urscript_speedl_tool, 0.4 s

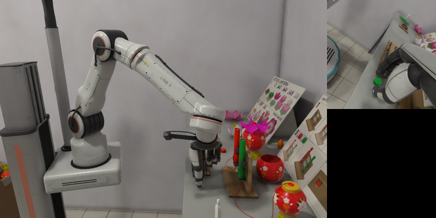R 103 459 756, 0 100 0, 12 0 99, 32, tips 22 40 177, 33 93 178, 9 93 178, -14 57 94, -30 56 84. Camera 1285, -1 26 96, 100 5 0

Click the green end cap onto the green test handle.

speedl(in_tool([0.001, 0.000, 0.009, 0.00, 0.00, 0.00]), a=5)
rq_move(202)
set_thumb([0.001, 0.009, 0.001])
set_index([0.000, -0.008, 0.000])
set_middle([-0.001, -0.004, 0.000])
set_ring([0.000, 0.000, 0.000])
set_little([0.000, 0.000, 0.000])
